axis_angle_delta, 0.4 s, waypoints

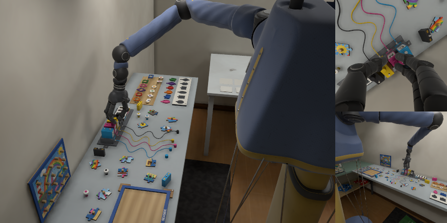R 762 -311 924, 12 12 -99, 62 77 17, 19, tips 0 -21 177, 15 20 178, -15 20 178. Base. Camera 265 1012 1842, 14 -84 -53, -99 -17 1

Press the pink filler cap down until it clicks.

position: -0.5 -0.1 -1.2; rotation: 0.91 -0.42 -0.06 1.3; thumb: 0.0 0.0 0.0; index: 0.0 0.0 0.0; middle: 0.0 0.0 0.0
base: 0.0 0.0 0.0
